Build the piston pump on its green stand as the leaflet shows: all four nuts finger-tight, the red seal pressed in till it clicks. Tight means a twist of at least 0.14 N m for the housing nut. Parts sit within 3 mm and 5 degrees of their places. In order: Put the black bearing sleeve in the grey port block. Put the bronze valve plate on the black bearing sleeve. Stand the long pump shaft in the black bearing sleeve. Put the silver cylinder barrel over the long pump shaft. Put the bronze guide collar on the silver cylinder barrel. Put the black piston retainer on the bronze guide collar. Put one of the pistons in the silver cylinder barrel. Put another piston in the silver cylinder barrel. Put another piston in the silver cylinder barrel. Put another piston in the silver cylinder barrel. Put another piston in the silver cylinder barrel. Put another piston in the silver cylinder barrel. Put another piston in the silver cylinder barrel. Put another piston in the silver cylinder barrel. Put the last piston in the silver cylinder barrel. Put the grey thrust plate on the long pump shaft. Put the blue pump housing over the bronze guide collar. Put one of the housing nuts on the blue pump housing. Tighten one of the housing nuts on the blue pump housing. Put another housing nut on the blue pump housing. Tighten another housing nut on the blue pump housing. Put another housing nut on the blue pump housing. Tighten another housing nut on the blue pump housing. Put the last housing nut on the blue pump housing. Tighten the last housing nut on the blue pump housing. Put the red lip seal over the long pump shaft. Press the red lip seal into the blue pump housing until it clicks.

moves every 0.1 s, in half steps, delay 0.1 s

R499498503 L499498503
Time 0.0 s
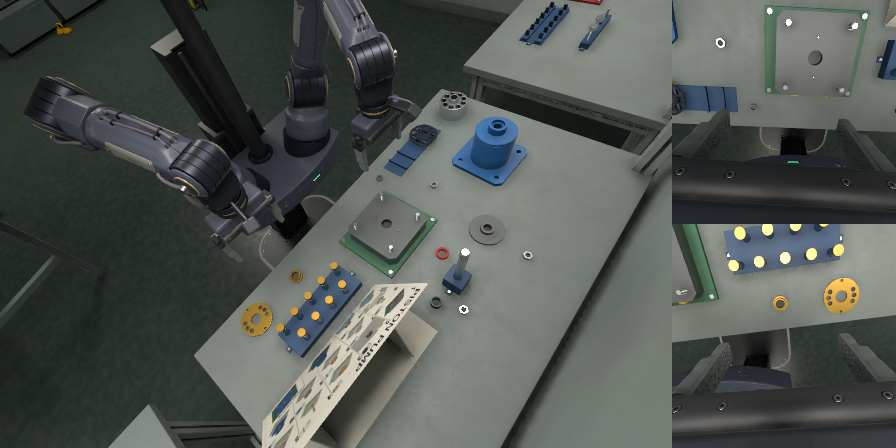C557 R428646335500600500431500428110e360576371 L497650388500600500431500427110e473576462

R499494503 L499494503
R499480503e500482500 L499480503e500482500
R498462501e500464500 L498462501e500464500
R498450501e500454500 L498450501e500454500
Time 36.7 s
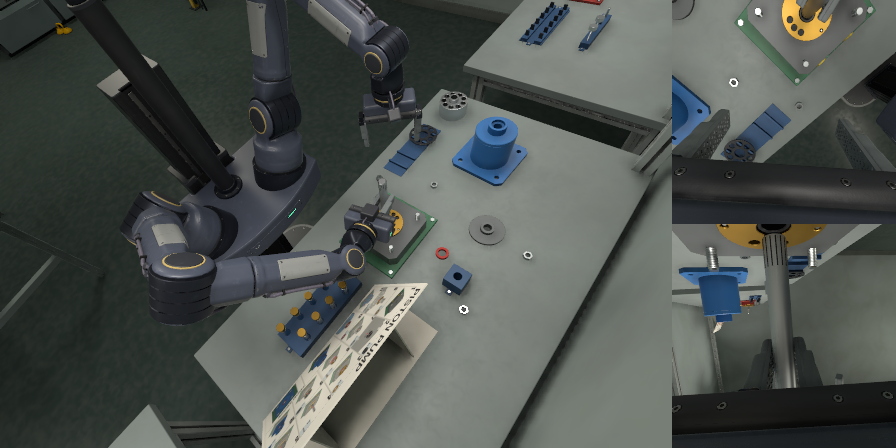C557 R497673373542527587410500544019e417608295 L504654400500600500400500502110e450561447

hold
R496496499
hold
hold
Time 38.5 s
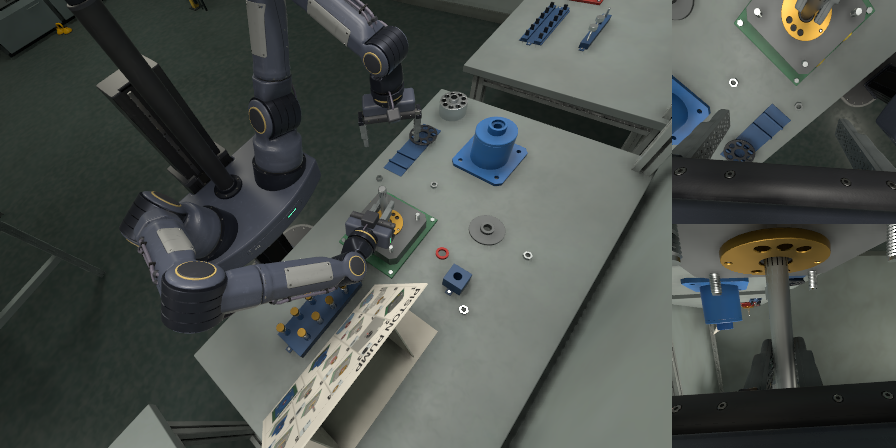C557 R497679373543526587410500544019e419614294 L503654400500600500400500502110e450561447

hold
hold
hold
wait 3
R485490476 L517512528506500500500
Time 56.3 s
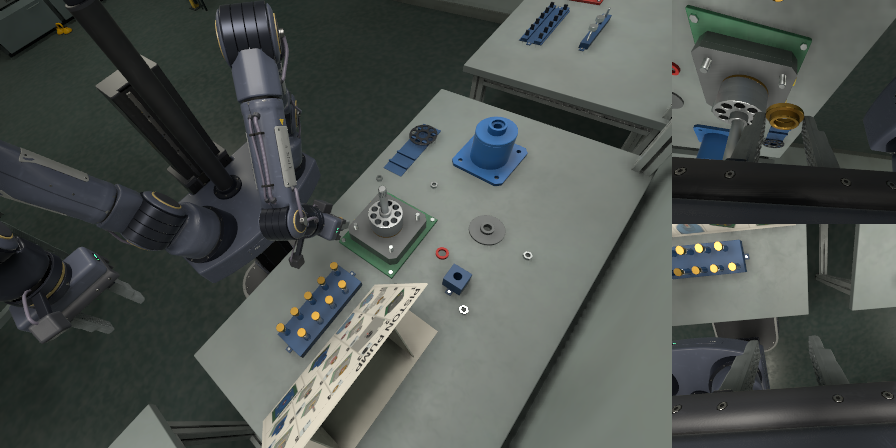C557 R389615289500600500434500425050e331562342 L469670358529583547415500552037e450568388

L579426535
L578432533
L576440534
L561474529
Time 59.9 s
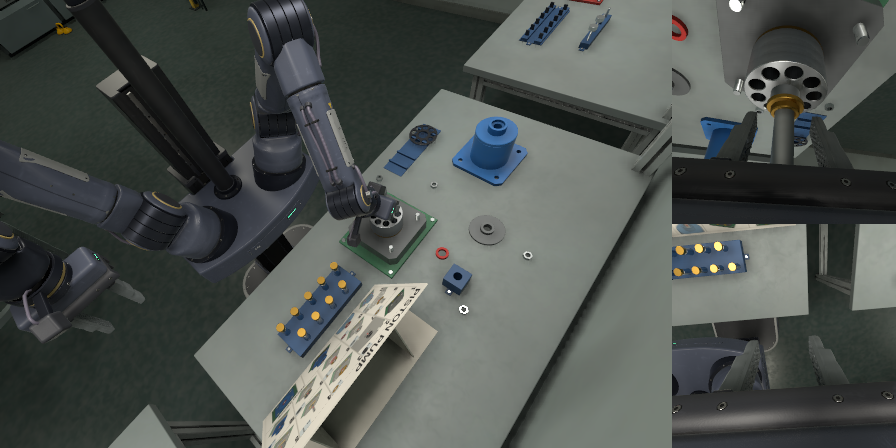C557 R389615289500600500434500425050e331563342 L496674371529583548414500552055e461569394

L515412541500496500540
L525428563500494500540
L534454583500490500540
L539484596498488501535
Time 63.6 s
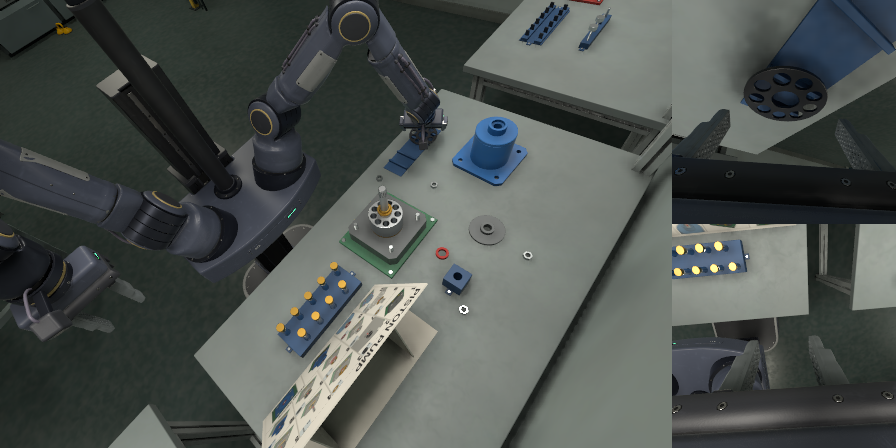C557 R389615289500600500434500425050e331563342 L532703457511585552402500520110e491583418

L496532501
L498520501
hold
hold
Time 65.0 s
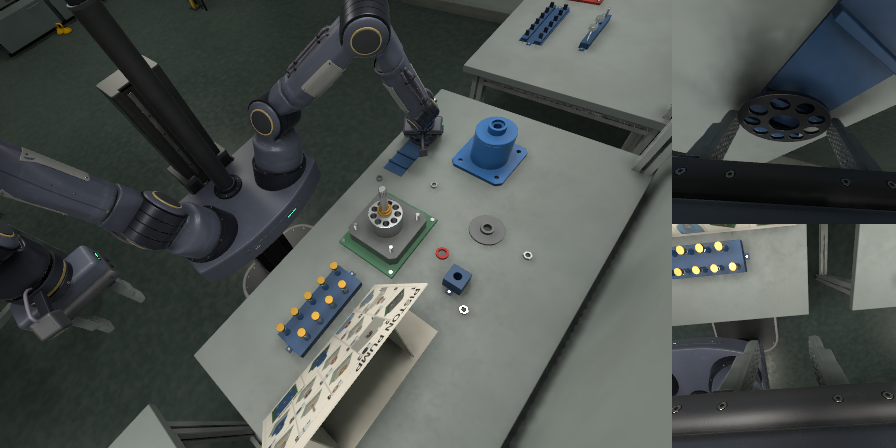C557 R389615289500600500434500425050e331563342 L532709457510585552402500520091e495589416

L486412473
L478410457
L472420436
L466436423
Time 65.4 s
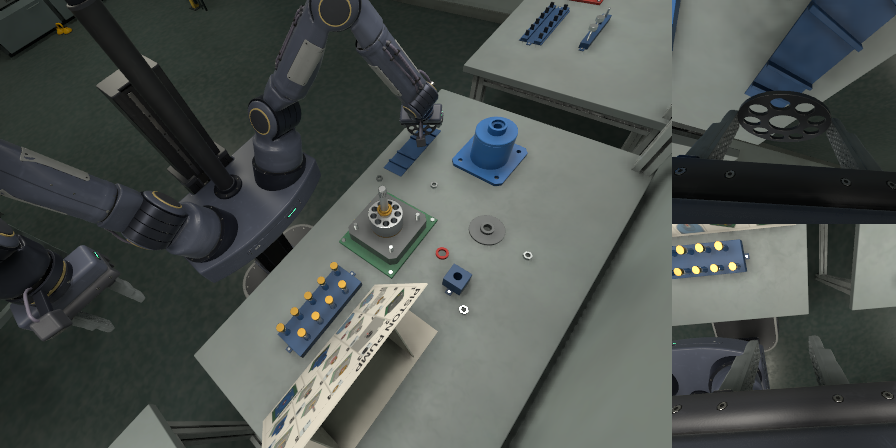C557 R389615289500600500434500425050e331563342 L529691450511585551402500520091e483576420

L460446414
L460450414
L460450412
L461448410
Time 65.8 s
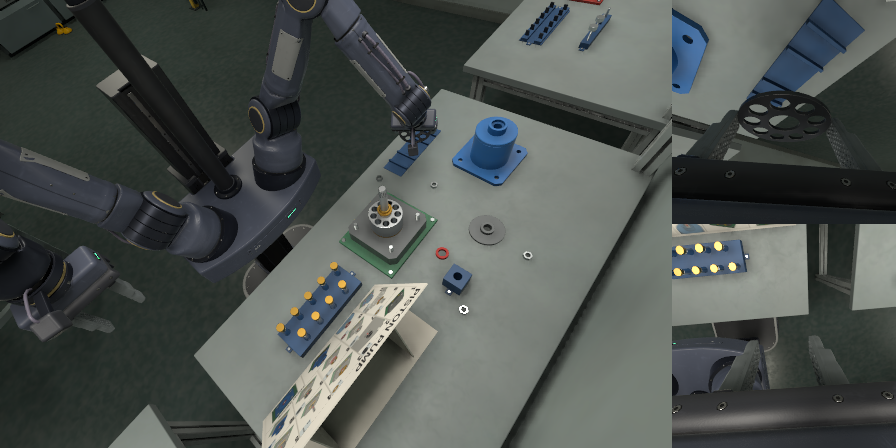C557 R389615289500600500434500425050e331563342 L521680431511585552402500520091e472568420

L462450412
L461450410
L462450412
L462450412
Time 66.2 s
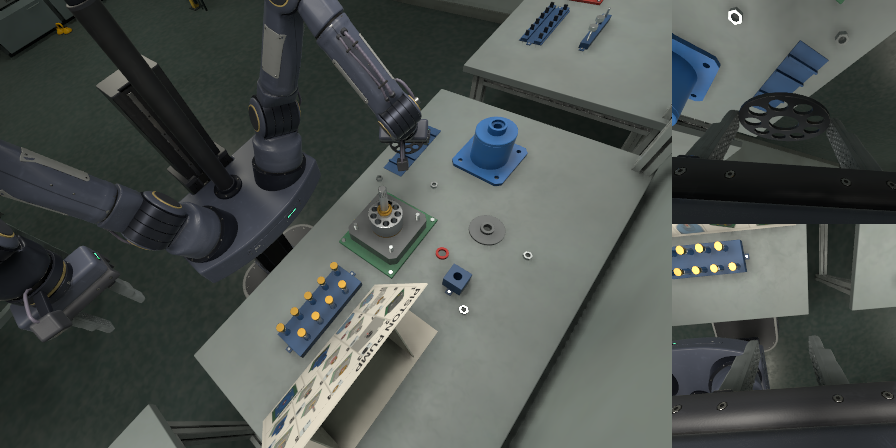C557 R389615289500600500434500425050e331563342 L513669412511585552402500520091e466564419

L462450412
L460450412
L460450412
L460452412
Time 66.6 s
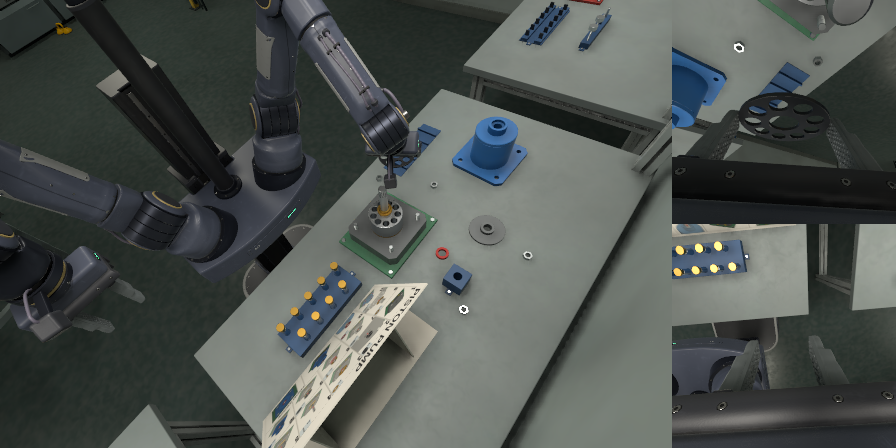C557 R389615289500600500434500425050e331563342 L505658392510585552402500520091e462563415

L462458414
L464470417
L471498436
L480524456
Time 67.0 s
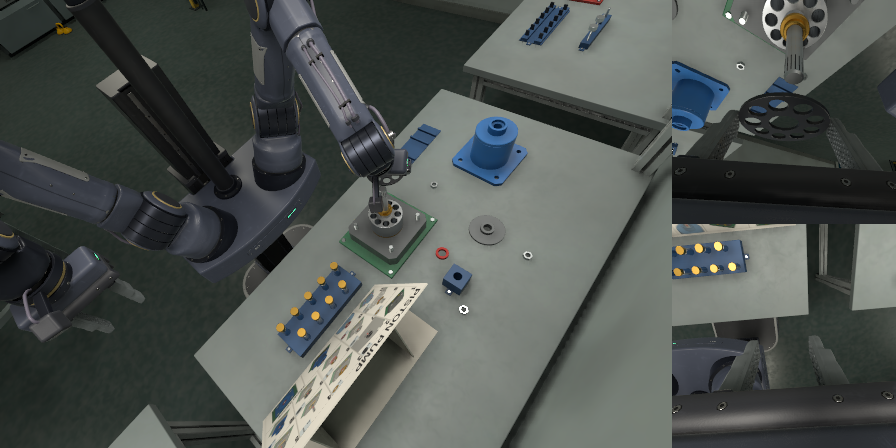C557 R389615289500600500434500425050e331563342 L497651374510585552402500520091e460564406

L490532478
L495524493
L498514501
hold
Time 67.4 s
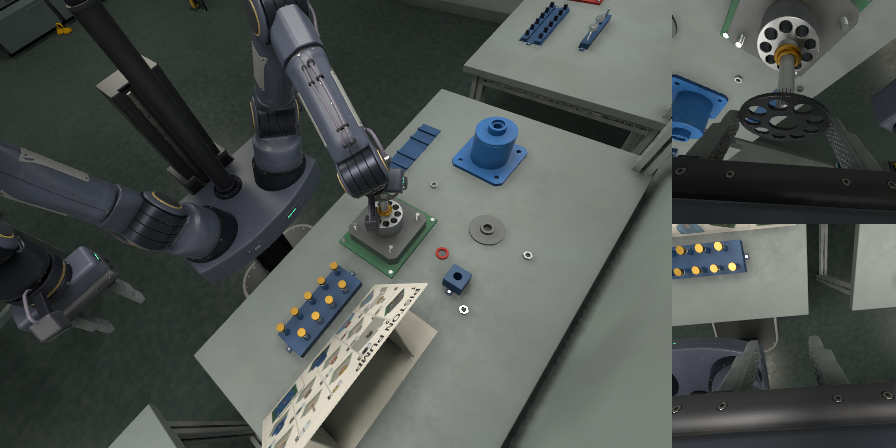C557 R389615289500600500434500425050e331563342 L495657369510585552402500520091e460566400

hold
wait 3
L499498504
hold
hold
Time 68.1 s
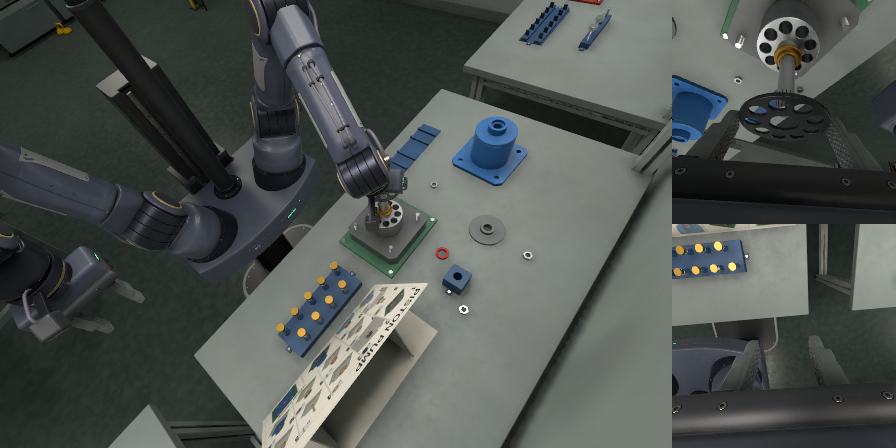C557 R389615289500600500434500425050e331563342 L495657370510585552402500520091e460567400

hold
L500508500500506500500e493500492
L499516498500510500500
L497526499500508500500
L498534501
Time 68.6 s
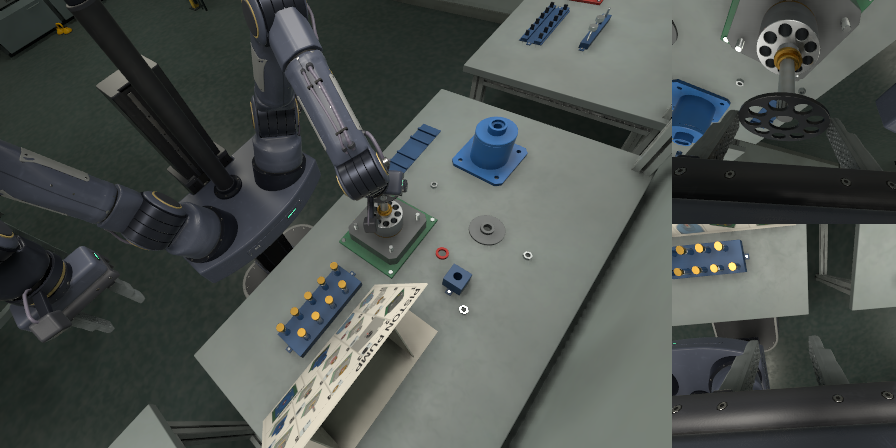C557 R389615289500600500434500425050e331563342 L495659369513585551403500524091e460567398

L499552503
L499566503
L499564503
L499548503
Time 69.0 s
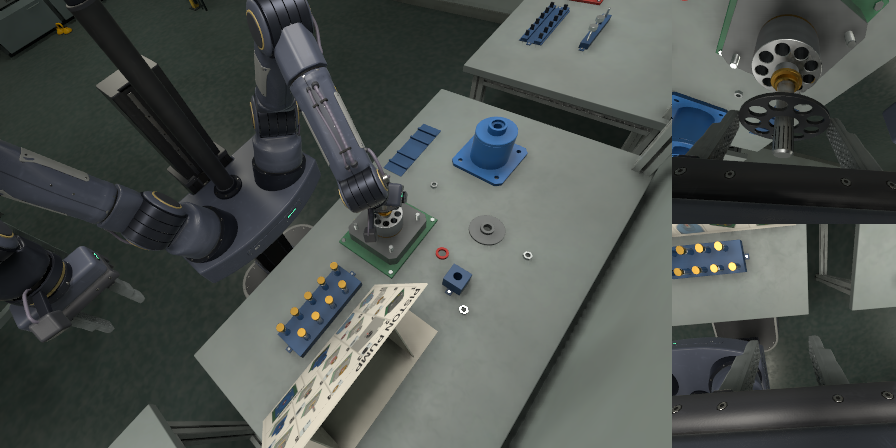C557 R389615289500600500434500425050e331563342 L495670369513585551403500525091e462570393

L499532503
L501520502
L501510502
hold
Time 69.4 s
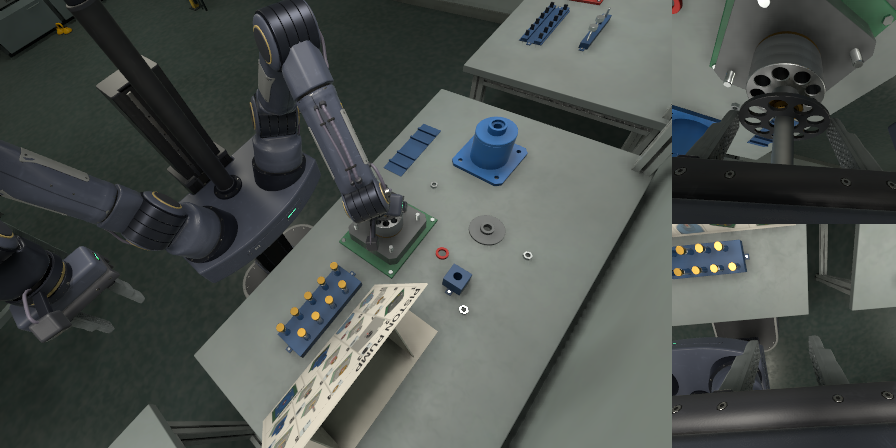C557 R389615289500600500434500425050e331563342 L495678369513585551403500525091e464573389

hold
L498504501
L498510501
L498512501
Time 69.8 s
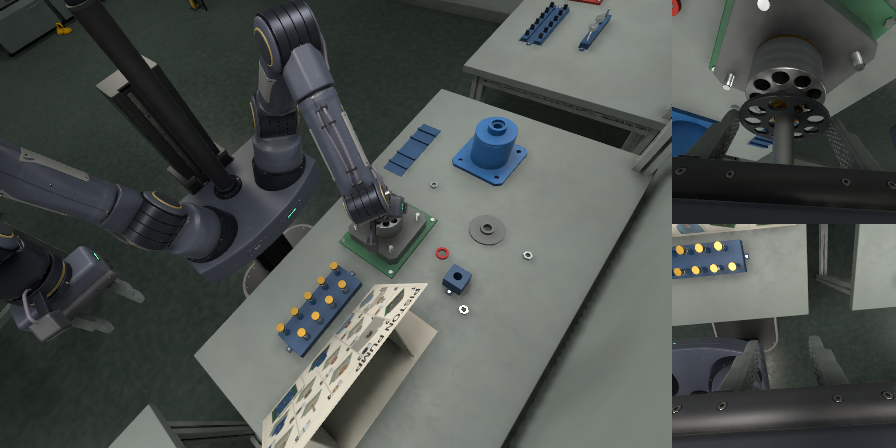C557 R389615289500600500434500425050e331563342 L495679369513585551403500525091e464573389

L500510500
hold
hold
L499500503500502500515
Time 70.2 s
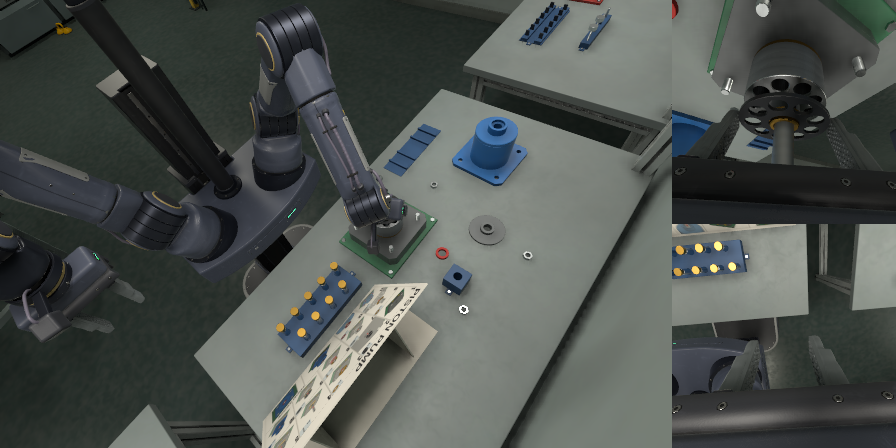C557 R389615289500600500434500425050e331563342 L495681369513585552403500524091e464574387

hold
hold
hold
hold
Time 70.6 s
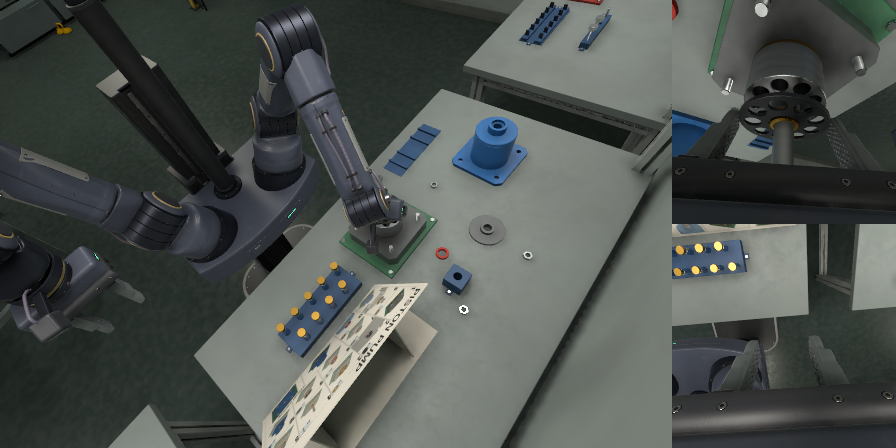C557 R389615289500600500434500425050e331563342 L495681369513585552403500525098e464574387

hold
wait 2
L489482474496498501500
L474468446494498500500
L452468426484498504500
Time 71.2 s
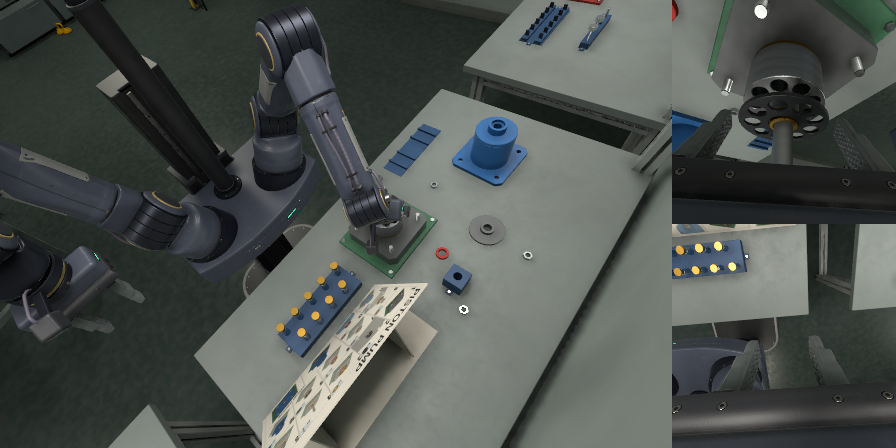C557 R389615289500600500434500425050e331563342 L495680367513585551403500525106e464574387

L431480421475498507500
L414500427463496509500
L407518438457496509460
L408524446457496509460
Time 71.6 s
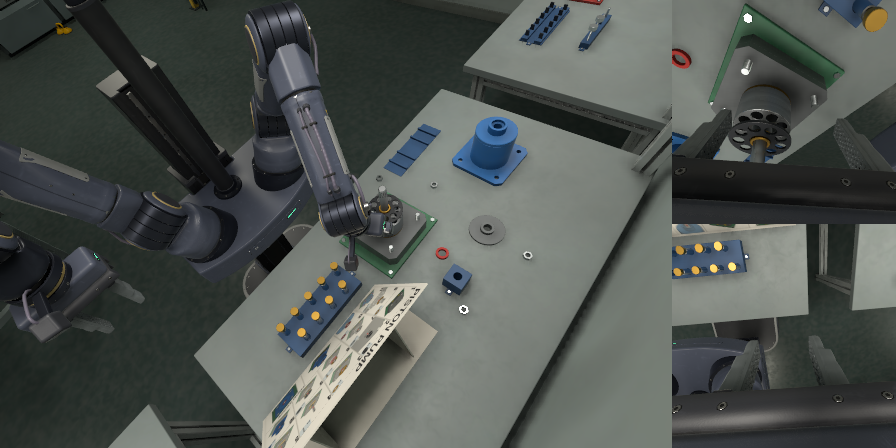C557 R389615289500600500434500425050e331563342 L481676350508593535403500523106e460572388

L417524453461496510460
L433526463467496508460
L447530472473498508460
L467528484482498504462
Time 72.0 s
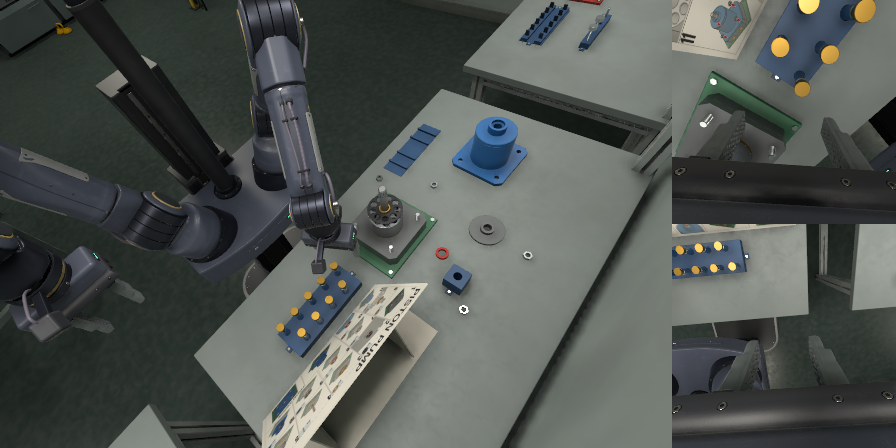C557 R389615289500600500434500425050e331563342 L464682340502600508402501520072e457569391

L486522497
L496514499
L499504503498500501500
hold
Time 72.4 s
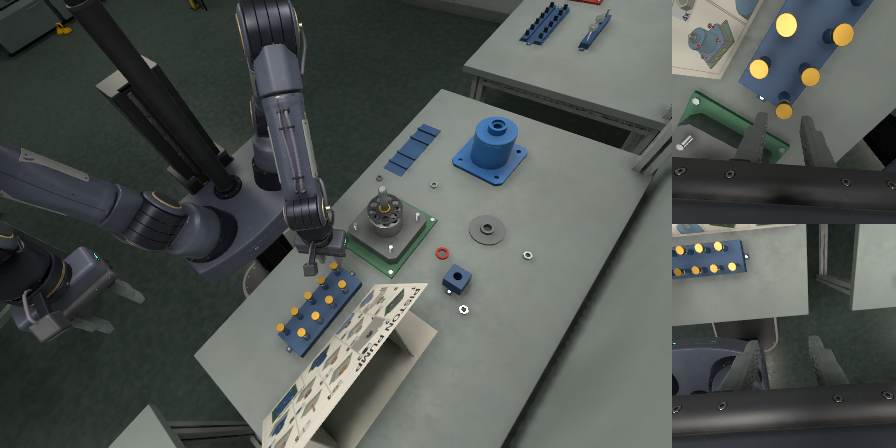C557 R389615289500600500434500425050e331563342 L459687337500600500402500519034e457570389

hold
L501520502
L501538502
L501536502
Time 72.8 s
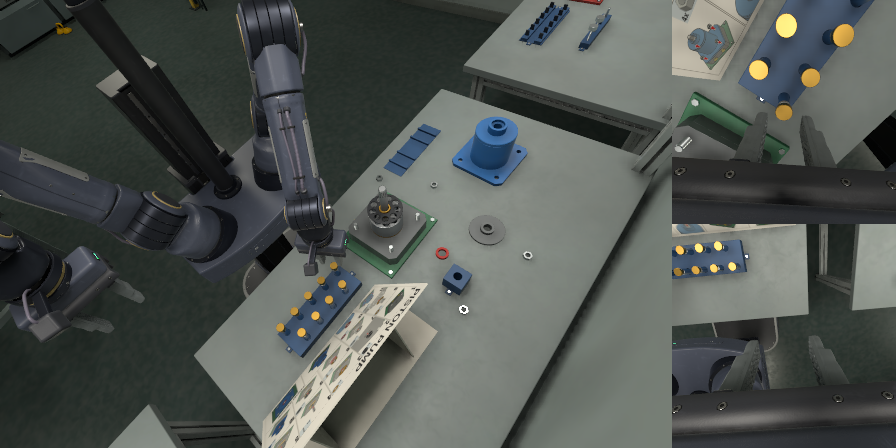C557 R389615289500600500434500425050e331563342 L459688337500600500402500519034e457570388

L499524503
hold
L499502503
hold
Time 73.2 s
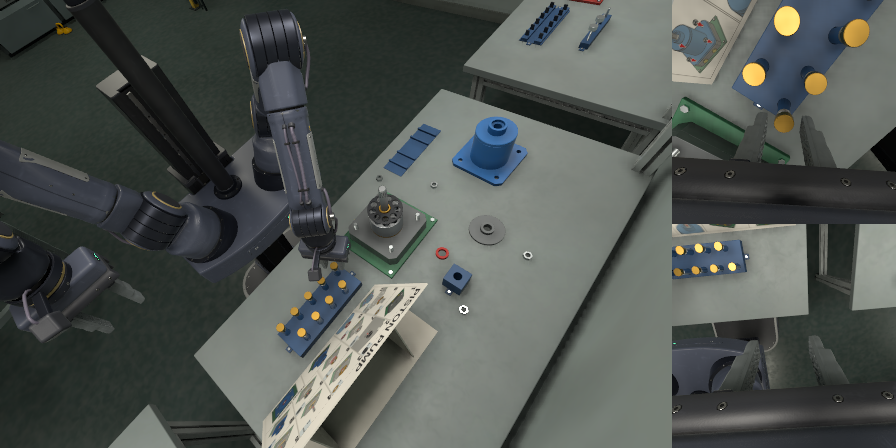C557 R389615289500600500434500425050e331563342 L459694337500600500402500519034e458573384

L501500502500500500476
hold
hold
L499498503
hold
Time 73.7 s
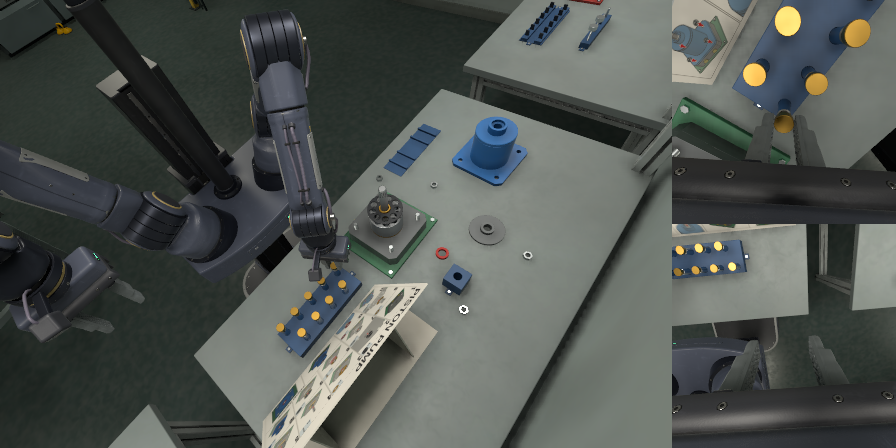C557 R389615289500600500434500425050e331563342 L459694337500600500402500519020e458573384

hold
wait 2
L501462502
L501426502
L499398503
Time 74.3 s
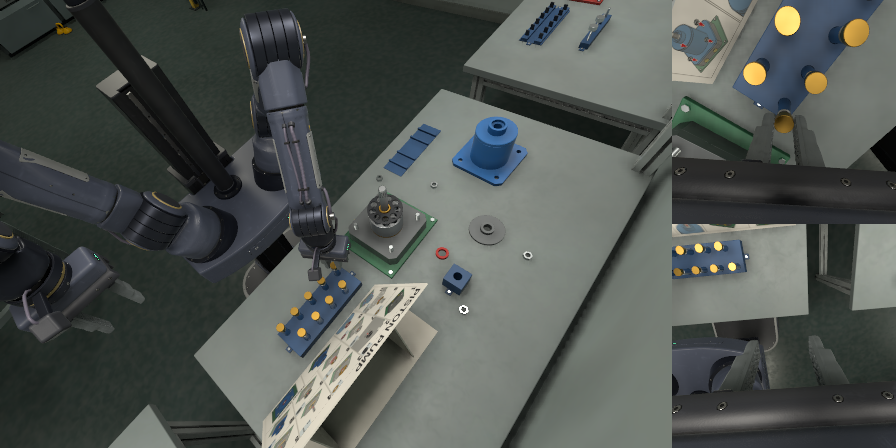C557 R389615289500600500434500425050e331563342 L459692337500600500402500519019e457572386

L502392506
L516390515
L537404531
L559436551
